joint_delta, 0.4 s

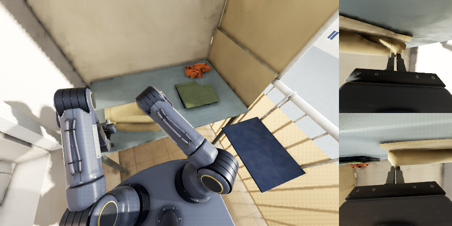R joints -32 85 -36 135 14 -92 25, 455 -179 841, 94 1 -34, -1 100 0, 4. L joints -13 67 -34 119 -6 -70 12, 556 241 843, 92 0 -39, 0 100 0, 6. Torso joints 539. Base. Camera 41 -22 1541, 54 -17 -83, -31 -95 0

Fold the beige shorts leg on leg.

R499498499500501502498496 L501500500499501501500500 B500500500
